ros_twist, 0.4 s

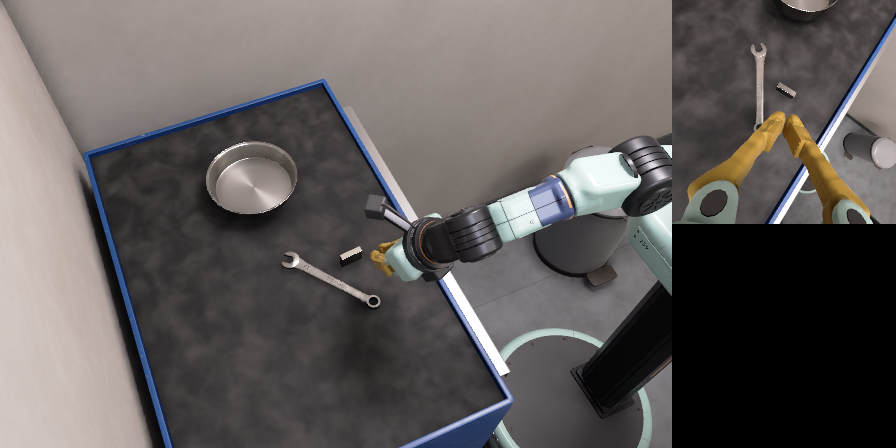R 510 -149 91, 20 -49 -85, -93 -38 0, 1. Camera 761 260 899, -22 -50 -84, -92 40 0

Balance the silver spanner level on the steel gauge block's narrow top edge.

twist: {linear: {x: 0.040, y: 0.035, z: -0.066}, angular: {x: 0.01, y: 0.02, z: 0.28}}
gripper: {position: 0.033}
